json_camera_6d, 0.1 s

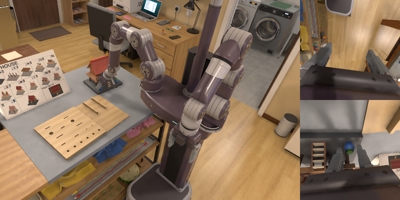R -348 -96 1598, -53 49 69, -50 48 -72, 38. L 125 204 913, -12 77 62, 73 50 -48, 94. Base. Camera 1013, 11 -77 -63
{"right": {"position": [-0.348, -0.096, 1.598], "rotation": [0.684, 0.729, 0.012, -0.498, 0.479, -0.723], "gripper": 0.038}, "left": {"position": [0.125, 0.204, 0.913], "rotation": [0.678, -0.396, 0.619, 0.725, 0.496, -0.478], "gripper": 0.094}, "base": [0.000, 0.000, 0.000]}

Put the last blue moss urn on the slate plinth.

{"right": {"position": [-0.344, -0.115, 1.579], "rotation": [0.685, 0.728, 0.010, -0.498, 0.479, -0.723], "gripper": 0.038}, "left": {"position": [0.125, 0.204, 0.913], "rotation": [0.678, -0.397, 0.619, 0.725, 0.496, -0.478], "gripper": 0.094}, "base": [0.000, 0.000, 0.000]}
